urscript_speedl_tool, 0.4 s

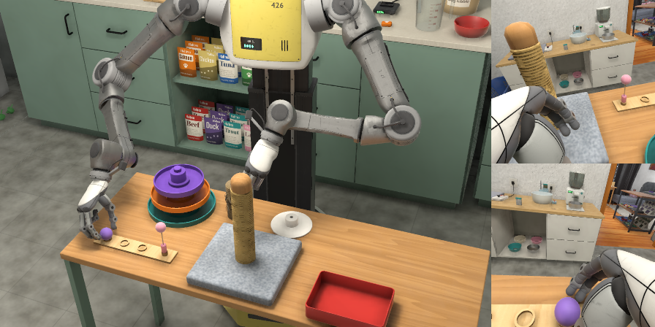R -471 1229 1476, 31 90 -32, -70 -2 -72, 44, tips 14 20 134, 25 80 136, 7 81 136, -11 44 71. L -56 1107 1510, -40 91 10, 20 -2 98, 52, tips 13 -17 134, 25 -85 136, 6 -85 135, -11 -43 71. Camera 1988, -2 56 83, 100 4 0

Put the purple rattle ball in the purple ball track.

speedl(in_tool([0.000, 0.000, 0.000, 0.00, 0.00, 0.00]), a=5) # right
rq_move(146) # right
set_thumb([0.000, 0.000, 0.000]) # right
set_index([0.000, 0.000, 0.000]) # right
set_middle([0.000, 0.000, 0.000]) # right
set_ring([0.000, 0.000, 0.000]) # right
speedl(in_tool([-0.238, 0.026, -0.021, 0.21, -0.09, -0.42]), a=5) # left
rq_move(126) # left
set_thumb([0.000, 0.000, 0.000]) # left
set_index([0.000, 0.000, 0.000]) # left
set_middle([0.000, 0.000, 0.000]) # left
set_ring([0.000, 0.000, 0.000]) # left
